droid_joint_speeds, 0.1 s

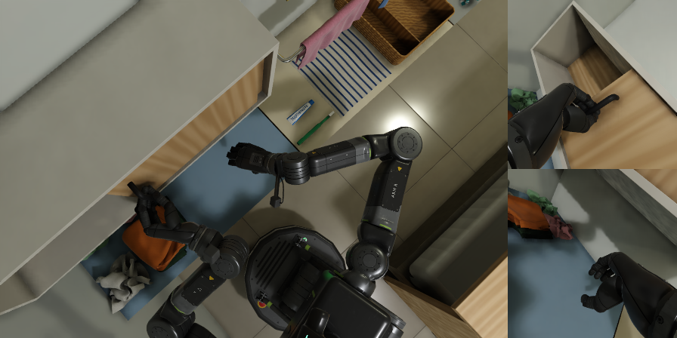R joints 87 77 -70 129 60 -56 42, 489 -256 144, 25 8 -97, 92 30 26, 43, tips 15 18 125, 21 75 126, 4 76 126, -13 77 122, -28 79 109. L joints 98 -2 -55 97 -5 -102 144, 584 -66 471, 85 -53 0, -53 -85 -1, 0, tips 15 -46 122, 23 -52 124, 4 -51 123, -12 -49 121, -28 -58 110. Torso joints 186. Base. Camera 380 -161 1179, 7 -10 -99, -82 -58 0

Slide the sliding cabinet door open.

[0.00, 0.00, 0.00, 0.00, 0.00, 0.00, 0.00, 0.56, 0.000, 0.000, 0.000, 0.000, 0.000, 0.000, 0.000, 0.000, 0.000, 0.000, 0.000, 0.000, 0.000, 0.000, 0.000, 0.00, 0.00, 0.00, 0.00, 0.00, 0.00, 0.00, 1.00, -0.003, 0.038, 0.012, 0.004, -0.034, 0.009, 0.000, -0.015, 0.001, -0.001, -0.014, 0.001, -0.001, -0.016, 0.001, 0.000, 0.000, 0.000, 0.00]
